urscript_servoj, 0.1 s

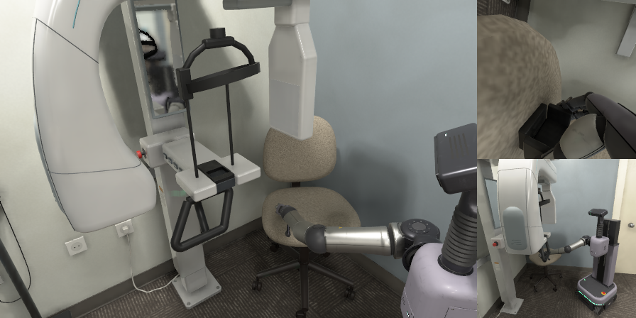R joints 80 1 -71 70 71 -9 -40, 467 -605 560, -40 -68 -62, 86 -51 0, 81, tips 12 -10 103, 17 89 104, 3 89 106, -11 90 102. Torso joints 471. Camera 405 608 1483, 21 -87 -46, -98 -21 -5
servoj([1.3955, 0.0148, -1.2398, 1.2191, 1.2315, -0.1617, -0.7043])
rq_move(0)
set_thumb([0.012, -0.010, 0.103])
set_index([0.017, 0.089, 0.104])
set_middle([0.003, 0.089, 0.106])
set_ring([-0.011, 0.090, 0.102])
set_torso([0.471])

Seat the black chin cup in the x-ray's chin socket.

servoj([1.3940, 0.0142, -1.2411, 1.2183, 1.2314, -0.1624, -0.7022])
rq_move(6)
set_thumb([0.012, -0.002, 0.104])
set_index([0.017, 0.085, 0.105])
set_middle([0.003, 0.085, 0.106])
set_ring([-0.011, 0.085, 0.102])
